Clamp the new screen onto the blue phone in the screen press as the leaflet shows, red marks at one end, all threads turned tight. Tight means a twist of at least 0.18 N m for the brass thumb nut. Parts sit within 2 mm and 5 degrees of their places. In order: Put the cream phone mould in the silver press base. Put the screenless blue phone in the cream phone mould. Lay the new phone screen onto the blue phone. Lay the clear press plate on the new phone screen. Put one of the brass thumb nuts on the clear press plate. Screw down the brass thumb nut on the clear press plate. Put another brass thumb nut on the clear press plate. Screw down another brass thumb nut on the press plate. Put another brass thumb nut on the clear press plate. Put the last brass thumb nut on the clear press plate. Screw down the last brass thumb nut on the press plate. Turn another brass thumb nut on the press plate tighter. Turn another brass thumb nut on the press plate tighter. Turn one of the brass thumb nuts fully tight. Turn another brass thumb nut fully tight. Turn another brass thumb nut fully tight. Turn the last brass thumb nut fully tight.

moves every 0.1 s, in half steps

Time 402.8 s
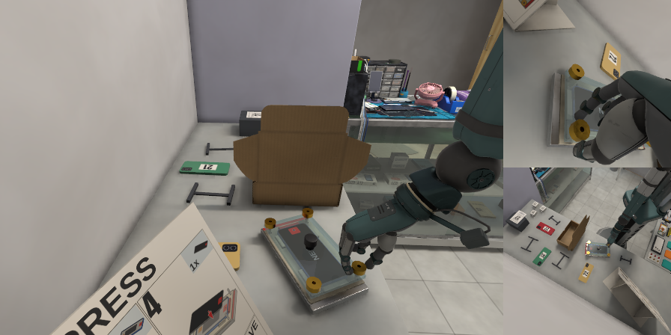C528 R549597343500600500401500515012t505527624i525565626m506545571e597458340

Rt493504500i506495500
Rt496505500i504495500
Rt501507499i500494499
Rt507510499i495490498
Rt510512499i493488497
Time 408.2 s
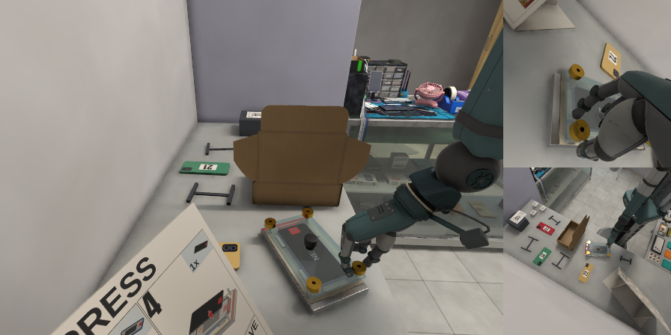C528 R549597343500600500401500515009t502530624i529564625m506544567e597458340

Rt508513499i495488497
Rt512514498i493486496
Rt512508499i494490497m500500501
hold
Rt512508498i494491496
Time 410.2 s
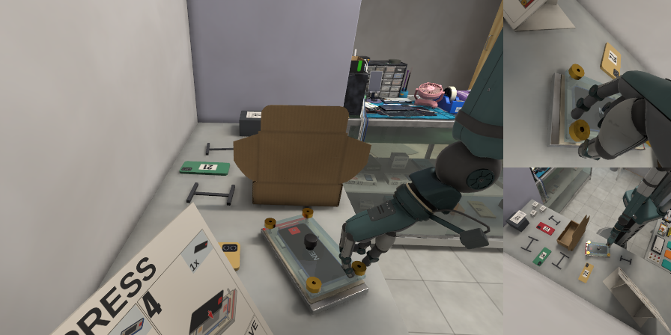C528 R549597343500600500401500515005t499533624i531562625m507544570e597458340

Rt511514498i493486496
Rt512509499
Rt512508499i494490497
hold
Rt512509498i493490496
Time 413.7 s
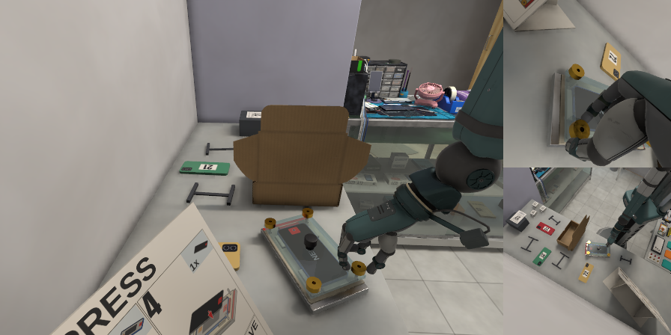C528 R549597343500600500401500515015t515526624i516569625m507544571e597458340

Rt484506500i515494500
Rt488508500i511492500
Rt497510499i504491499
Rt506512499i496488498
Rt511514498i493486496
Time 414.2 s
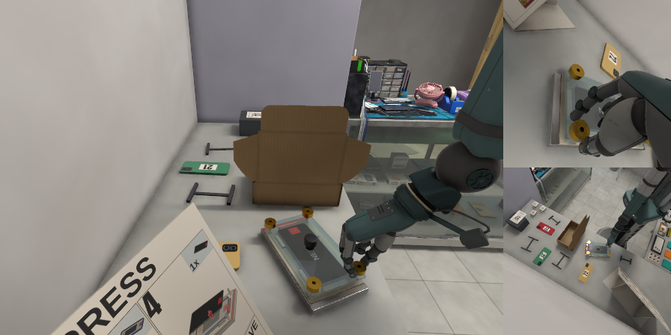C528 R549597343500600500401500515001t501535624i530559625m507544571e597458340

Rt512509499i493489496
Rt512509499i494490496
Rt512509498i494490496
Rt512510497i494490495
Rt513511496i494489495
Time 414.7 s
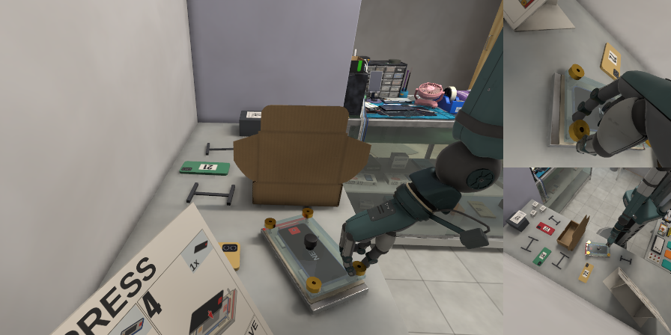C528 R549597343500600500401500515004t504534625i526561626m507544571e597458340

Rt513512496i493489495
Rt513513496
Rt512514495i495487495
Rt511516495i498486496
Rt505500499i497501500
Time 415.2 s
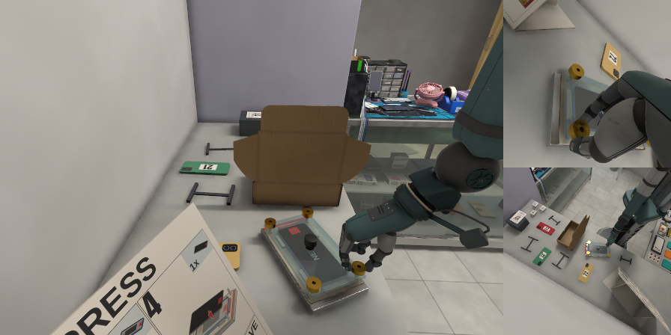C528 R549597343500600500401500515009t513530624i515564625m507544571e597458340

Rt503497500i499503500
Rt502496500i499504500
Rt498498500i503503500
Rt491500500i509500500
Rt485505500i514496500
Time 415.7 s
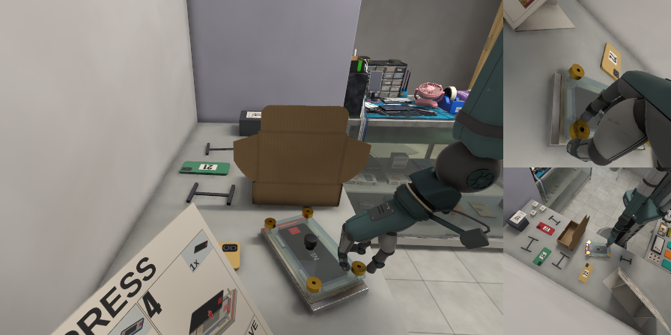C528 R549597343500600500401500515015t513526624i518569626m507544571e597458340

Rt486508500i514493500
Rt493509499i507492499
Rt503511499i499489498
Rt509513498i493486496
Rt511513498i493486496
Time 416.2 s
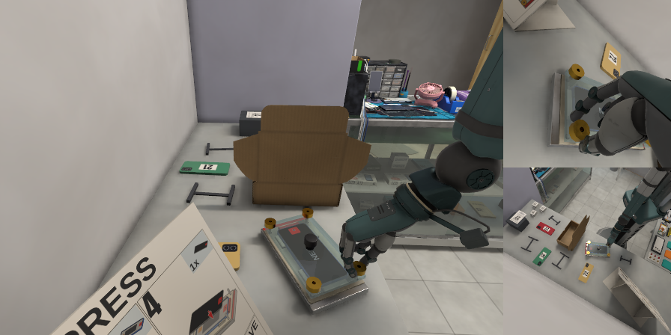C528 R549597343500600500401500515001t501536624i530559625m507544571e597458340

Rt512508499i494490497
Rt513508499
Rt513509498i493490496
Rt513510497i493490495
Rt513512496i493489495
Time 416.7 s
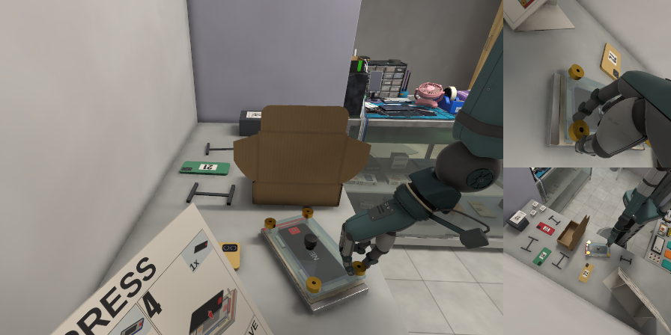C528 R549597343500600500401500515005t506533625i524561626m507544571e597458340

Rt512513495i494488495
Rt511514495
Rt510515495i498486496
hold
Rt503498500i498503500
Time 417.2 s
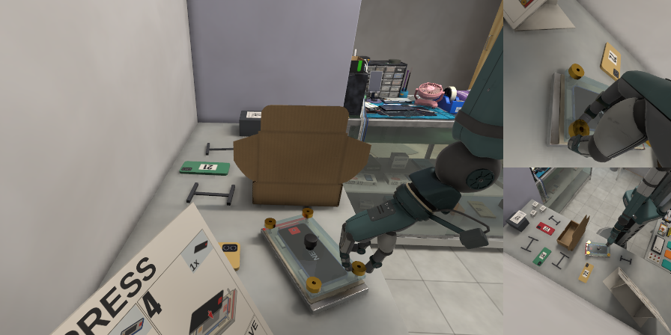C528 R549597343500600500401500515008t515530625i516564626m507544571e597458340

Rt501495499i498505499
Rt499496499i500505499
Rt493498500i506502500
Rt487503500i512498500
Rt484507500i514493500
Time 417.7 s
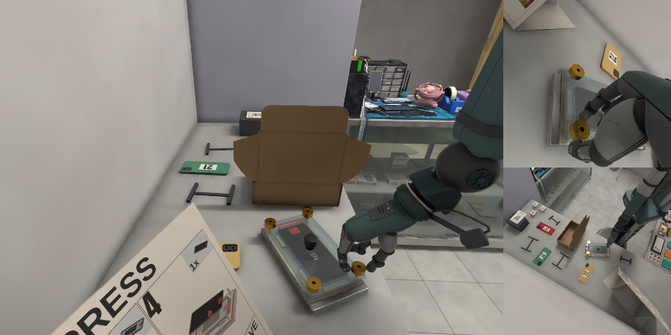C528 R549597343500600500401500515014t510527624i521568625m507544571e597458340

Rt489508500i510492500
Rt498510500i502491499
Rt507513499i495488497
Rt512514498i493486496
Rt512508499i494490497
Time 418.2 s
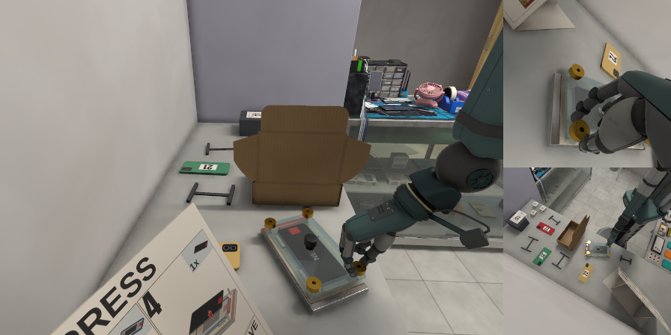C528 R549597343500600500401500515000t502537624i528558625m507544571e597458340

hold
Rt512508498i494491496
Rt512509497i494490496
Rt513510496i494490495
Rt513512496i494489495
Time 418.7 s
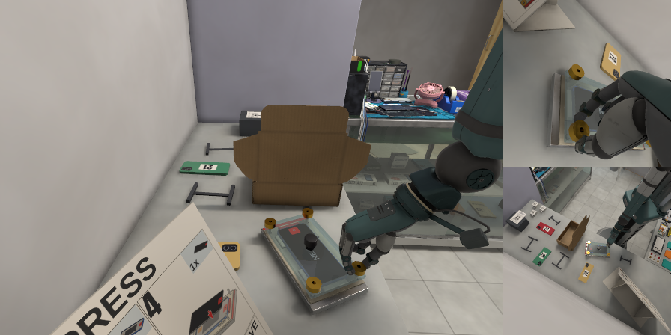C528 R549597343500600500401500515004t506533625i524561626m507544571e597458340

Rt512513495i495488495
Rt511515495i496487496
Rt510516495
Rt504500500i498501500
Rt502496500i499504500
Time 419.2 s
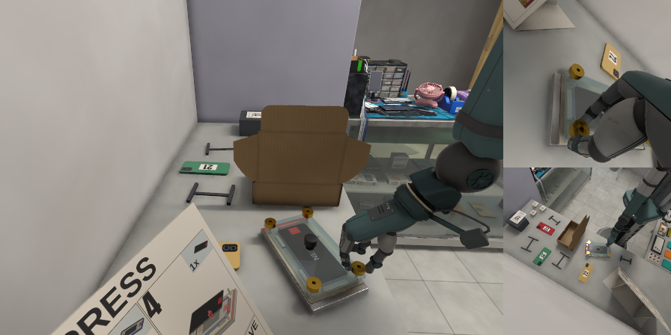C528 R549597343500600500401500515009t515530625i515564625m507544571e597458340

Ri500505500
Rt496497500i504503500
Rt489501500i510500500
Rt485505500i514495500
Rt486508499i513493499
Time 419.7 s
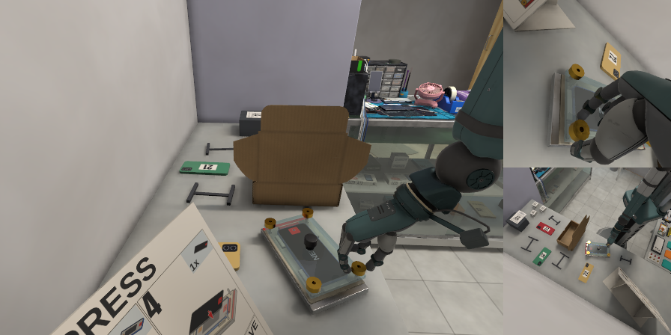C528 R549597343500600500401500515013t506528625i524567626m507544571e597458340

Rt495509499i506491499
Rt504512499i498489498
Rt511514499i493486497
Rt512509499i493489497
Rt512508499i494490497
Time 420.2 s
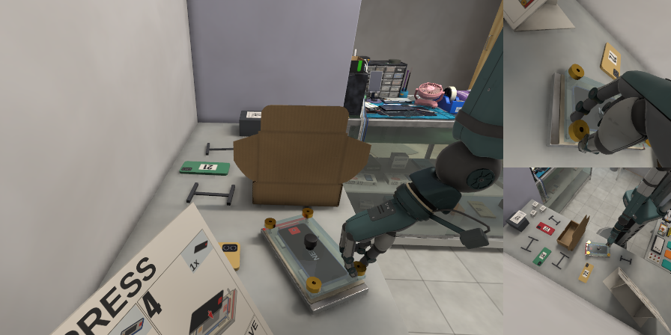C528 R549597343500600500401500515000t503536625i528559625m507544571e597458340

Rt512508498i494490496
Rt512509497i494490495
Rt513510496i494490495
Rt513512496i493489495
Rt513513496
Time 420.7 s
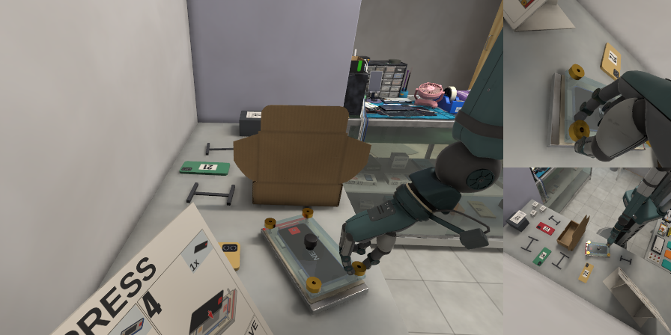C528 R549597343500600500401500515006t507532624i523562625m507544571e597458340

Rt512514496i495487496
Rt511516495
Rt506501500i497501500
Rt503498499i498503499
Rt502496499i499504499
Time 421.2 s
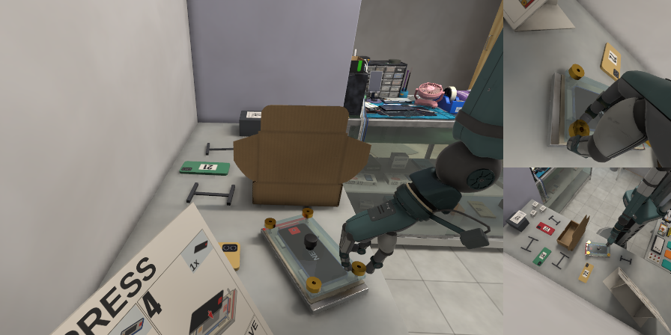C528 R549597343500600500401500515011t516529625i515566626m507544571e597458340

Rt498497499i501503499
Rt491499500i507501500
Rt486503500i513497500
Rt485507500i514493500
Rt491509500i509492500
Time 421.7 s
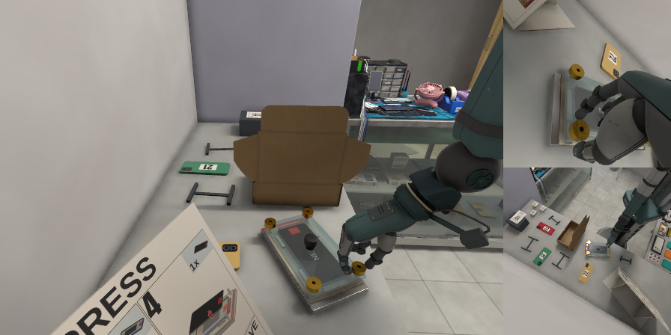C528 R549597343500600500401500515011t503529624i527565625m507544571e597458340

Rt500511500i500490499
Rt508513499i494487497
Rt511514498i492486496
Rt512509499i494490497
Rt512508499
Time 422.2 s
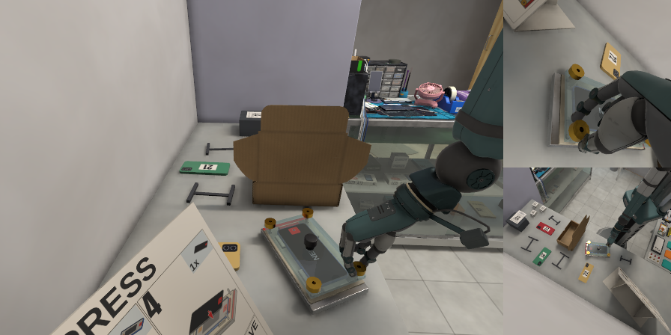C528 R549597343500600500401500515001t502536625i527559626m507544571e597458340

Rt512508498i495490496
Rt512509498
Rt512510497i494490496
Rt512511496i495489495
Rt512512496i495489495
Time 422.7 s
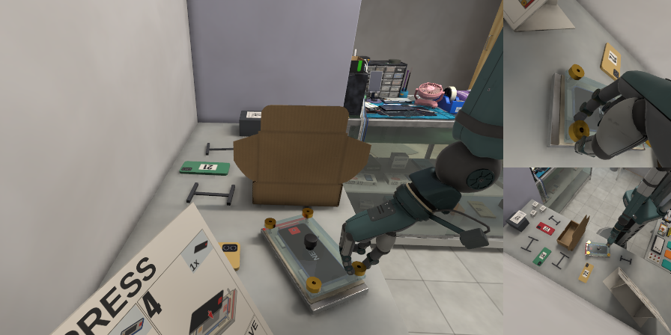C528 R549597343500600500401500515005t506532625i524562626m507544571e597458339

Rt511513496
Rt510514496i497488496
Rt501499500i499502500
Rt499496500i501504500
Ri502504500
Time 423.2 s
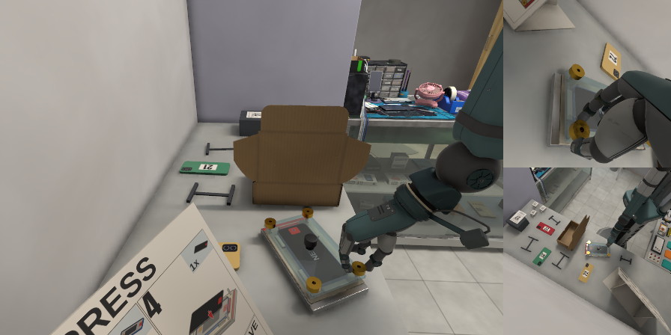C528 R549597343500600500401500515011t510529625i520566626m507544571e597458340

Rt496499500i505501500
Rt492503500i507498500
Rt490506500i509495500
Rt493507499i507494499
Rt499508499i501492499
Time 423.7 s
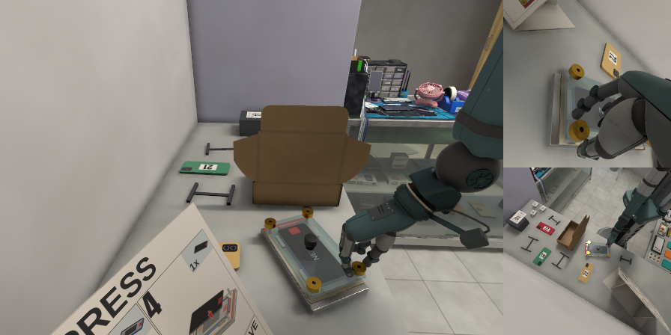C528 R549597343500600500401500515007t500532625i530563625m507544571e597458340

Rt507511499i496489498
Rt511513498i493486496
Rt512508499i494490497
hold
hold
